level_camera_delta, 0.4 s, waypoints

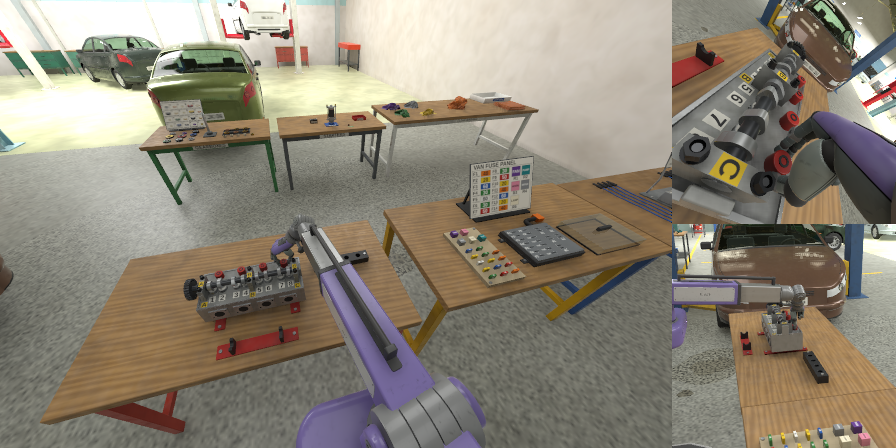R -229 770 619, 1 100 2, -99 2 -11, 23, tips 15 26 121, 24 64 123, 7 64 122, -8 28 65, -17 31 57. Base. Camera 906, 0 66 75, 100 0 0

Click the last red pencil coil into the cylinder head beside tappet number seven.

R502506499500500499485t504535484i497482494m498482491r500500498l500500501 B500500500
